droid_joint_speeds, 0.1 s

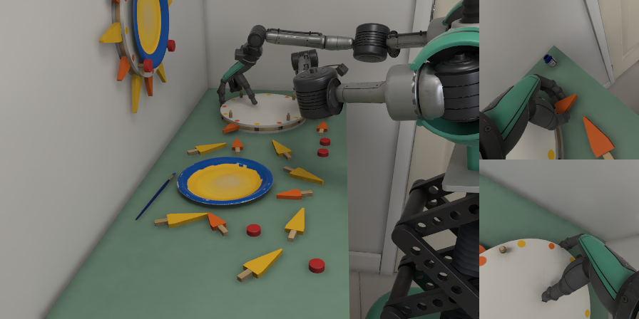R joints 85 16 -58 39 51 -69 17, 732 -185 34, -20 -1 -98, 98 3 -20, 96, tips 16 -12 123, 23 100 126, 6 101 127, -10 40 66, -21 39 60. L joints 87 -5 -88 64 87 -51 -17, 488 -238 20, 0 -1 -100, -13 99 -1, 28, tips 18 -25 125, 25 -69 125, 7 -68 125, -10 -43 56, -22 -42 51. Torso joints 191. Base. Camera 18 1131 603, 42 -78 -46, -89 -46 -3

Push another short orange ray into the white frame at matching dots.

[0.01, -0.01, 0.00, -0.03, 0.00, 0.01, -0.01, 0.03, 0.000, 0.000, 0.000, 0.000, 0.011, -0.004, 0.008, 0.010, 0.002, 0.000, 0.000, 0.000, 0.000, 0.000, 0.000, 0.00, 0.00, 0.00, -0.01, 0.01, 0.00, -0.01, 0.71, 0.000, 0.000, 0.000, 0.000, 0.000, 0.000, 0.000, 0.000, 0.000, 0.000, 0.000, 0.000, 0.000, 0.000, 0.000, 0.000, 0.000, 0.000, 0.00]
